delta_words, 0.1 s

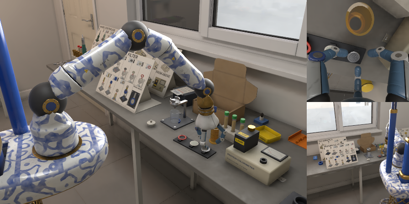R 212 650 951, 14 99 0, 52 -7 -85, 52, tips 0 -34 135, 29 17 135, -29 17 135. Base. Camera 689, -1 43 90, 100 3 0

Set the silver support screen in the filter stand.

R right 1 down 17 near 4 tipaway 0 open 1t500500500i501501500m500500500 B500500500
